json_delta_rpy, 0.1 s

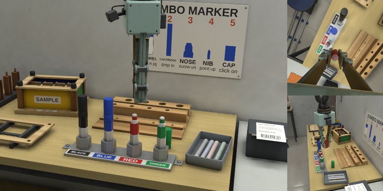R 796 -344 170, 1 0 -100, 93 36 0, 23. Camera -163 -594 508, 92 23 -33, 25 -97 2

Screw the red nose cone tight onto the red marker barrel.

{"arm": {"position": {"x": -11.1, "y": 0.1, "z": -0.5}, "rotation": {"roll": 0.0, "pitch": -0.1, "yaw": 7.4}, "grip": 0.00}}
